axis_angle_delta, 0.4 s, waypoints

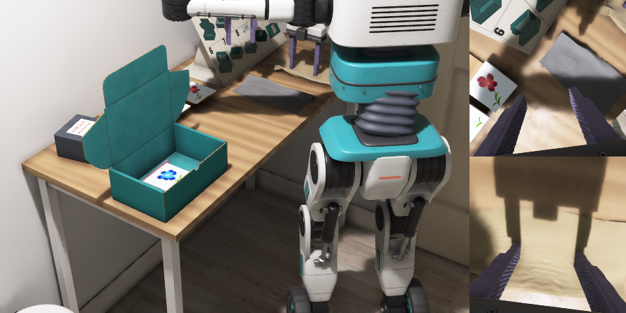R 461 127 14, 1 0 -100, -63 -78 0, 80. L 321 361 199, 0 1 -100, 11 -99 -1, 64. Base. Camera -1607 572 1106, 82 -8 -57, -10 -99 0

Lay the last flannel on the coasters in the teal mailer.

right position: 0.0 0.0 -0.4; rotation: -0.45 0.77 0.45 0.1; gripper: 6.8
left position: 0.0 0.0 0.0
base: 0.0 0.0 0.0
